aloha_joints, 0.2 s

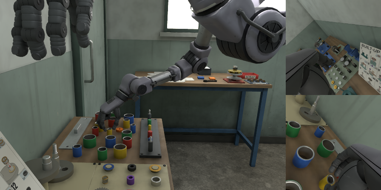R joints -17 30 94 24 -38 8, 390 -455 47, 3 0 -100, 100 -6 3, 26, tips 16 28 123, 22 68 125, 5 68 125, -11 40 65, -27 38 59. L joints 59 -7 79 144 110 -146, 679 185 465, 0 1 -100, -65 -76 0, 96, tips 15 12 123, 26 -105 124, 5 -106 125, -16 -106 122, -40 -102 103. Torso joints 603. Base. Camera 731 492 484, -45 -85 -27, -88 47 2
[1.025, -0.125, 1.371, 2.514, 1.912, -2.544, 1.00, 0.015, 0.012, 0.123, 0.026, -0.105, 0.124, 0.005, -0.106, 0.125, -0.016, -0.106, 0.122, -0.040, -0.102, 0.103, -0.297, 0.527, 1.635, 0.426, -0.657, 0.145, 0.27, 0.016, 0.028, 0.123, 0.022, 0.068, 0.125, 0.005, 0.068, 0.125, -0.011, 0.040, 0.065, -0.027, 0.038, 0.059, 0.603, 0.000, 0.000, 0.000]

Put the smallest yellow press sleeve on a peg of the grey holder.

[1.025, -0.126, 1.371, 2.515, 1.912, -2.544, 1.00, 0.015, 0.012, 0.123, 0.026, -0.105, 0.124, 0.005, -0.106, 0.125, -0.016, -0.106, 0.122, -0.040, -0.102, 0.103, -0.283, 0.508, 1.599, 0.429, -0.637, 0.118, 0.27, 0.015, 0.025, 0.124, 0.022, 0.068, 0.126, 0.005, 0.068, 0.126, -0.011, 0.040, 0.065, -0.027, 0.038, 0.060, 0.603, 0.000, 0.000, 0.000]
